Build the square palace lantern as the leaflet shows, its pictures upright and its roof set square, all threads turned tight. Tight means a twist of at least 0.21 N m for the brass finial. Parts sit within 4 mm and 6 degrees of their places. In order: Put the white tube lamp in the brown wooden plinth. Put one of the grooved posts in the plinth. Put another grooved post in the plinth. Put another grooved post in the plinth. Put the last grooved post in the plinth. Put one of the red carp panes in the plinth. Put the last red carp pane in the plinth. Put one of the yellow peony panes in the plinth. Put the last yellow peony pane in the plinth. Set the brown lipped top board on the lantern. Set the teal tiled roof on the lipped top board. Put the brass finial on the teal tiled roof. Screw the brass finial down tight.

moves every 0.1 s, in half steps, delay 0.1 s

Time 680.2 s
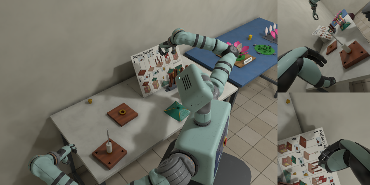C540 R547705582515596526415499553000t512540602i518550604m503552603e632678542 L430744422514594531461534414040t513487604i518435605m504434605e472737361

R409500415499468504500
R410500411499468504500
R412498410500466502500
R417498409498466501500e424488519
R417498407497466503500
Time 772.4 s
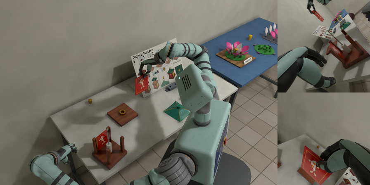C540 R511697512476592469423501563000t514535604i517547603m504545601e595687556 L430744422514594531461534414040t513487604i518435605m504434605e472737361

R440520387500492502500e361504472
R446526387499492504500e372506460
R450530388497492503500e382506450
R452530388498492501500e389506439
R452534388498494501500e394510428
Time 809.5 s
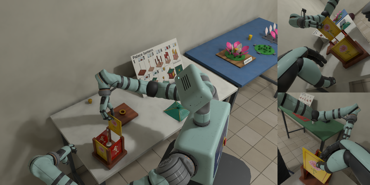C540 R474727468548585478448508415000t514534604i518545603m504544601e527719516 L429744422514594531461534414040t513487604i518435605m504434605e472737360

R502546500
R502556500
R504562501
R504566501e510546484
R504566501e511544480
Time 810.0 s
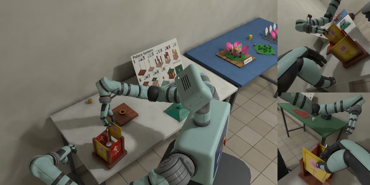C540 R474739468548585478448508415000t514534604i518545603m504544601e529728515 L429744422514594531461534414040t513487604i518435605m504434605e472737360

R504560501
R504542501
R504526501
R502510500
hold
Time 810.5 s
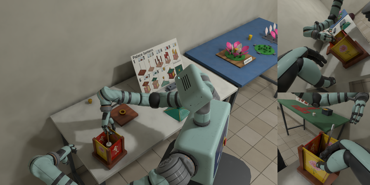C540 R474755468548585478448508415000t514534604i518545603m504544601e532737512 L429744422514594531461534414040t513487604i518435605m504434605e473737360

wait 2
R504498501t500504499i500498499m500498499
Rt501500500i500499500m500499500
Rt500499500i500501500m500501500
Rt500499500i500502500m500502500
Rt499499500i500503500m500503500
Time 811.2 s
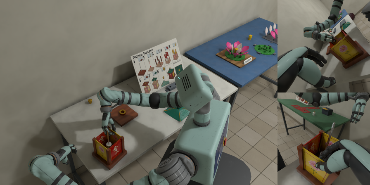C540 R474756468548585478448508415001t514532604i519546603m504544601e532737511 L429744422514594531461534414040t513487604i518435605m504434605e473737361

Ri500502500
Rt500498499
Rt499496500i500502501m500502502
Rt499496500i499502502m499504503
Rt499496501i499503502m499504503
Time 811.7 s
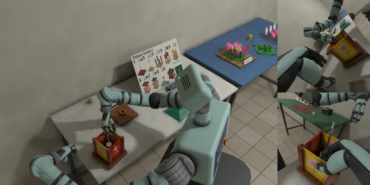C540 R474756468548585478448508415007t513529604i519549603m504548602e532737511 L429744422514594531461534414040t513487604i518435605m504434605e473737361

Rm499503502
Ri500502500m500502501
Ri500501500
R504486501t500495500i500506501m500506501
R504466501t500490500i500511501m500511501
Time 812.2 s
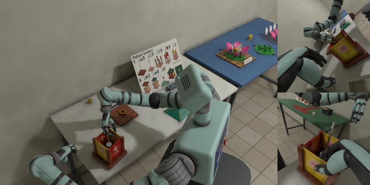C540 R474756468548585478448508415013t513526605i518552605m504552605e532737511 L429744422514594531461534414040t513487604i518435605m504434605e473737360

R506446512501502502500t500485500i500515500m500516500
R507430530503502507500t500482500i500517500m500517500
R513436560505500514500t500483500i500516500m500516500
R519456595510502521500m500510500e526486555
R522480616513502526500e542506557
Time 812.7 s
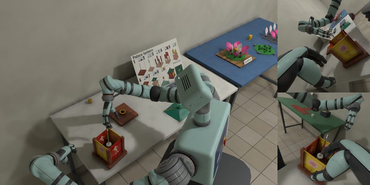C540 R476741478541589481447507416057t513504605i518575606m504575606e533730519 L429744422514594531461534414040t513487604i518435605m504434605e473737361

R523502622512502527500
R522524618512502527500
R521544614513502526500
R518558607513504524500e548548513
R518570599513504522500e544556498
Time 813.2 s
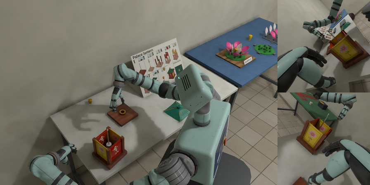C540 R480746507518598490444502417064t513500605i518578606m504577606e547736533 L429744422514594531461534414040t513487604i518435605m504434605e472737360

R518580590512502519500e539556491
R515586584510502517500e533552483
R512580562509502514500
R508564529
R505542505
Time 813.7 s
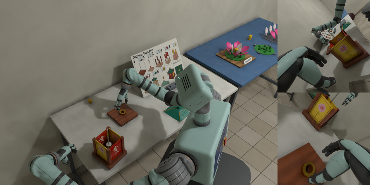C540 R483769531500600499441499419064t513500605i518578606m504577606e558750530 L429744422514594531461534414040t513487604i518435605m504434605e472737360

R502518499
hold
hold
hold
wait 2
R500496498
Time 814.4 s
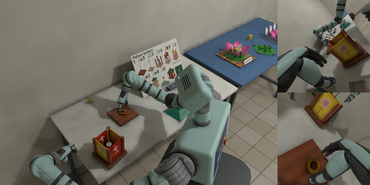C540 R484773532500600500441500419064t513500605i518578606m504577606e559753529 L429744422514594531461534414040t513487604i518435605m504434605e472737360

hold
hold
hold
R502512500t500503500i500497500m500495500
R504528501
R504534499
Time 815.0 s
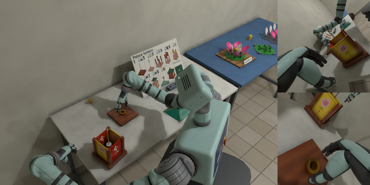C540 R483774531500600500441500419063t513501605i518577606m504576606e559753528 L429744422514594531461534414040t513487604i518435605m504434605e472737360

R502532499t500503500i500497500
R502518499
Rt500503500
Rm500498500
R502496500t500500499m500500499
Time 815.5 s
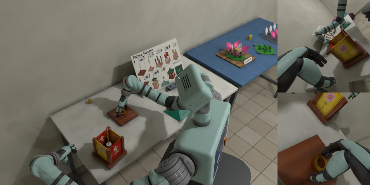C540 R483781531500600500441500419054t513506605i518573606m504572606e560756526 L429744422514594531461534414040t513487604i518435605m504434605e472737360

Rt501504500i500496500m500495500
Rt501509500i501494500m499497501
Rt500509500i502494500m499495500
Rt500509500i502494500m499495499
Rt501509500i501494500m500494499
Rt501509500i500495500
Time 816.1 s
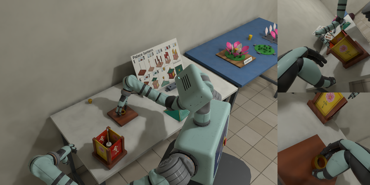C540 R483781531500600500441500419039t513514605i519566606m503566605e560756526 L429744422514594531461534414040t513487604i518435605m504434605e472737360

Rt500509499i499495499m500496500
Rt499510499i499494499m500496500
hold
Rm500496499
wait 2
R502480500
R502462500e490490506
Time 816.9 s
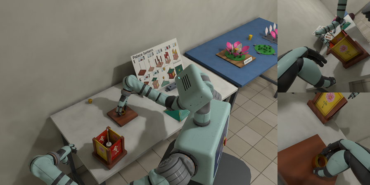C540 R483781531500600500441500419032t513518605i519563606m502563605e560756526 L429744422514594531461534414040t513487604i518435605m504434605e472737361

R502440499e489480512
R502424499e489470522
R504432499e489470520
R504454499
R502474500
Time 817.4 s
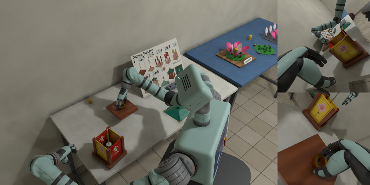C540 R483765531500600500441500419032t513518605i519563606m502563605e558750530 L429744422514594531461534414040t513487604i518435605m504434605e472737360

hold
hold
hold
R501482486
R497464469
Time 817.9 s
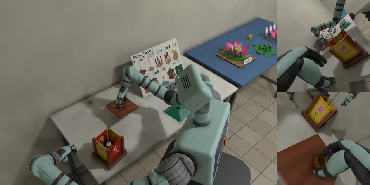C540 R483763532500600500441500419032t513518605i519563606m502563605e558749531 L429744422514594531461534414040t513487604i518435605m504434605e472737360

R493444449500498500500
R489426432500496500500
R489418424
R488414421500496500500e458460494
R489414417
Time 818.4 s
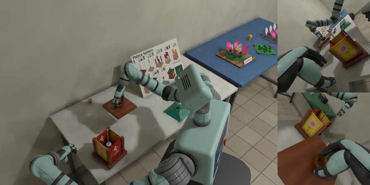C540 R480746515500600501443501418032t512518605i519563606m502563605e553742533 L429744422514594531461534414040t513487604i518435605m504434605e472737360

R487418413500496502500
R486424410500496502500
R487428407500496500500e446454469
R486436402500496500500
R483446395500496502500
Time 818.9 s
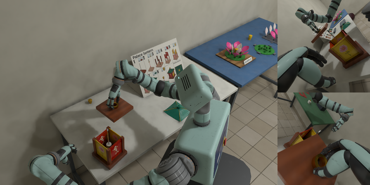C540 R475726490500600502446502416032t512518605i519563606m502563605e539729529 L429744422514594531461534414040t513487604i518435605m504434605e472737360

R484458394500496502500e450468441
R484468392500496502500e454476434
R485486396500496502500e463488432
R488506411498496501500
R494524447e491514469
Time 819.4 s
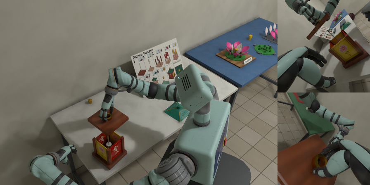C540 R470718461500600503449502414032t512518605i519563606m502563605e526720514 L429744422514594531461534414040t513487604i518435605m504434605e473737360

R500536484e504520499
R503524503e506514508
hold
hold
hold
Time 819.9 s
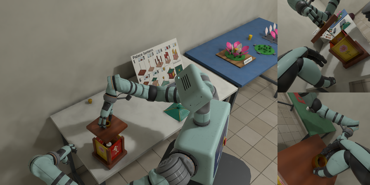C540 R469724457499600502450501414032t512518605i519563606m502563605e526723511 L429744422514594531461534414040t513487604i518435605m504434605e473737361

R502506500
R503518503502500500500
R503522503
R503522503
R504522501
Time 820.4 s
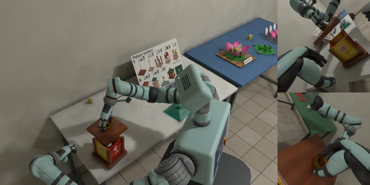C540 R469728457499600503450502414032t512518605i519563606m502563605e527726511 L429744422514594531461534414040t513487604i518435605m504434605e473737361

R504518499
R504508501
hold
R502498500
hold
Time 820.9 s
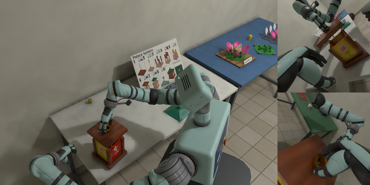C540 R469733457499600503450502414032t512518605i519563606m502563605e528729511 L429744422514594531461534414040t513487604i518435605m504434605e473737361

hold
R504502501
R504510501
R504506501498498500500
hold
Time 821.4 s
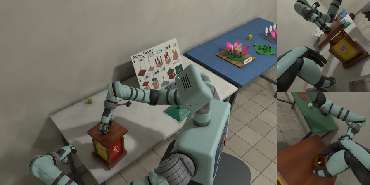C540 R469735457499600502450502413032t512518605i519563606m502563605e528730511 L429744422514594531461534414040t513487604i518435605m504434605e473737361

R504496501500500500500
hold
R504498501
R504510501
R502522500
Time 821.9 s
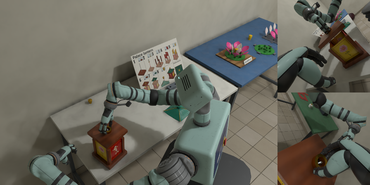C540 R469735457500600502450502413032t512518605i519563606m502563605e529730511 L429744422514594531461534414040t513487604i518435605m504434605e473737361

R501532502e509516506
R504538501e510518509
R504532501e510520500
R504520501
R504516501
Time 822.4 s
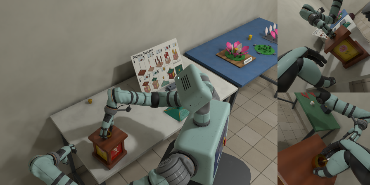C540 R469744457500600502450502413032t512518605i519563606m502562605e531735512 L429744422514594531461534414040t513487604i518435605m504434605e472737360

R504514501
hold
R502498500
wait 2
R504498501t500507499i500496499m500497499
Rt500502500i500499500m500499500
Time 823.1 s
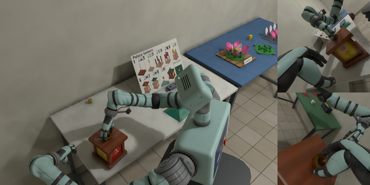C540 R469747457500600502450502413032t512518605i519563606m502562605e532738511 L429744422514594531461534414040t513487604i518435605m504434605e472737361

Rt500499500i500501500m500501500
Rt500499500i500502500m500502500
Rt500498500i500502500m500502500
Rt500498500i500503500m500503500
Rt500493499i500505500m500505500
Rt500491499i499506500m501507500
Rt500494499i499503500m501504500
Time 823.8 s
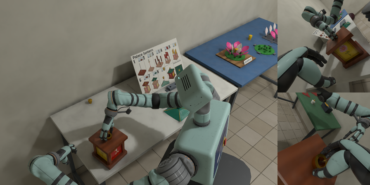C540 R469747457500600502450502413038t512515606i520567606m502566605e532738511 L429744422514594531461534414040t513487604i518435605m504434605e472737361

Ri499500500m501501500
Ri499499500
hold
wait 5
R489484510t500498500i500502500m500502500
R477470519
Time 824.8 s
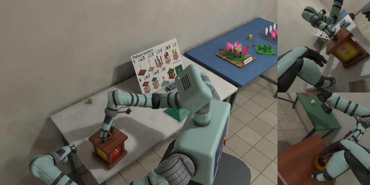C540 R469747457500600502450502413048t512509605i518570606m503570605e532738511 L429744422514594531461534414040t513487604i518435605m504434605e472737361

R470460532
R476460550
R516476573500502500500
R558498594500504500500e552524570
R581510601e571538576
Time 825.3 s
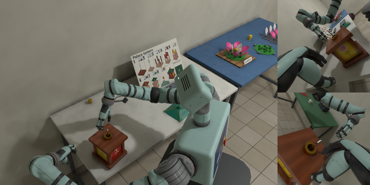C540 R466740471500600502449502414052t512507605i518572606m503572605e532731516 L429744422514594531461534414040t513487604i518435605m504434605e472737361

R586516598500502500500
R587518594500502498500
R587518592499502498500e592524565
R590520589499502498500e598524556
R595520586500504498500e604518549
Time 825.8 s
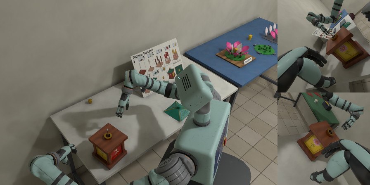C540 R490745497499600501447500415052t512507605i518572606m503572605e555739537 L429744422514594531461534414040t513487604i518435605m504434605e473737360

R600520581e609512542
R604520576499502496500e613508535
R607520570499502496500e618506523
R610518565500502498500e620504514
R613518559500502498500e623502502
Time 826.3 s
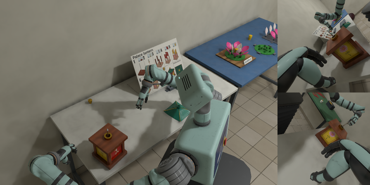C540 R517750518499600501445500417052t512507605i518572606m503572605e586744547 L429744422514594531461534414040t513487604i518435605m504434605e472737361

R617520554499502496500e623500492
R618520548499502496500e621498481
R619520544501502496500e618498470
R619520544501502496500e612498458
R619522544501502496500
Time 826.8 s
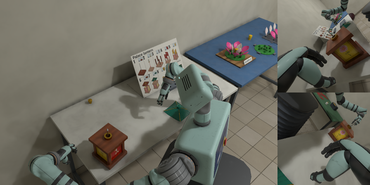C540 R549756532499600500442499418052t512507605i518572606m503572605e621745542 L430744422514594531461534414040t513487604i518435605m504434605e472737361

R616530541500502498500
R604536537501502496500
R565542521e536514459
R527544506
R506528499500500498500
